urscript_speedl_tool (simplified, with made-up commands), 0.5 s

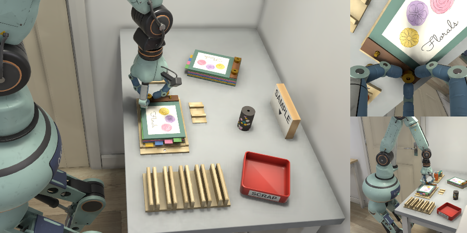R -21 720 762, -1 100 -1, -95 -1 -31, 24, tips 0 -20 132, 18 10 133, -18 10 133. Base. Camera 1558, 5 72 70, 100 -7 0

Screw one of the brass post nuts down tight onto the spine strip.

speedl(in_tool([0.000, 0.000, 0.000, 0.00, 0.00, 0.11]), a=5)
rq_move(254)
set_thumb([0.000, 0.006, 0.000])
set_index([-0.016, -0.008, 0.000])
set_middle([0.016, -0.009, 0.000])
set_base([0.000, 0.000, 0.000])
